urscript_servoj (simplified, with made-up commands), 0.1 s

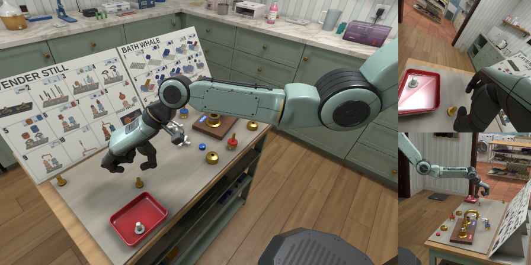R joints -30 32 58 19 -55 -31, 651 409 80, 3 3 -100, 57 82 4, 24, tips 22 26 129, 23 86 130, 8 52 89, -13 48 79. Torso joints 691. Base. Camera 264 590 561, 49 -58 -65, -74 -67 4
servoj([-0.5160, 0.5548, 1.0200, 0.3347, -0.9636, -0.5497])
rq_move(202)
set_thumb([0.022, 0.026, 0.129])
set_index([0.023, 0.086, 0.130])
set_middle([0.008, 0.052, 0.089])
set_ring([-0.013, 0.048, 0.079])
set_torso([0.691])
set_base([0.000, 0.000, 0.0000])

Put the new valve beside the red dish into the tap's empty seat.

servoj([-0.5142, 0.5518, 1.0218, 0.3372, -0.9641, -0.5519])
rq_move(207)
set_thumb([0.022, 0.028, 0.129])
set_index([0.023, 0.084, 0.130])
set_middle([0.008, 0.052, 0.090])
set_ring([-0.013, 0.049, 0.079])
set_base([0.000, 0.000, 0.0003])
